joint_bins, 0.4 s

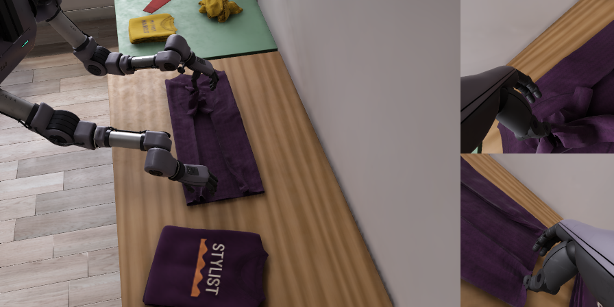R joints 46 -11 43 12 -50 -29, 723 -95 61, 11 6 -99, 86 50 12, 46, tips 15 16 124, 23 78 125, 5 78 125, -13 77 122, -35 78 110. L joints 21 10 87 -5 -76 25, 579 377 75, -4 -1 -100, -90 -43 4, 46, tips 15 -16 124, 23 -78 125, 5 -77 125, -13 -77 122, -35 -78 110. Torso joints 479. Base. Camera 1102 -1023 1370, -19 63 -75, 96 28 0

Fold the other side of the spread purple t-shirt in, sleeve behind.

122 126 155 127 104 129 124 128 128 128 128 128 128 128 128 128 128 128 128 128 128 128 127 127 143 130 123 117 124 128 128 128 128 128 128 128 128 128 128 128 128 128 128 128 128 128 128 128
